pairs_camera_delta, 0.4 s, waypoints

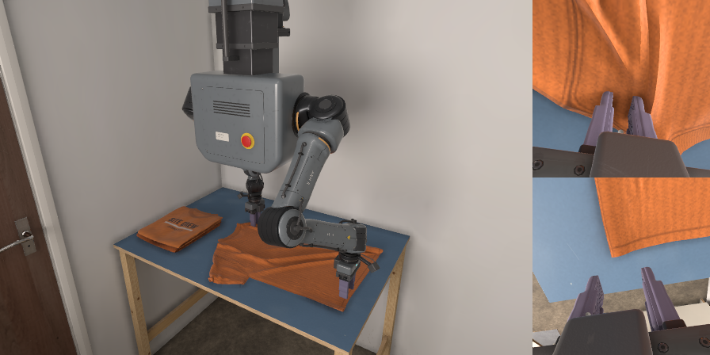R 272 378 1207, 2 93 36, 54 -31 78, 45. L -55 230 1814, 1 93 36, -68 28 -68, 20. Base. Camera 892, -1 -93 -37

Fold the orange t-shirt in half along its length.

R: position x=-16 y=+64 z=+36 rotation rx=+0.1 ry=+0.0 rz=-0.1 grip=-4 | L: position x=-1 y=+3 z=+0 rotation rx=+0.0 ry=+0.0 rz=+0.1
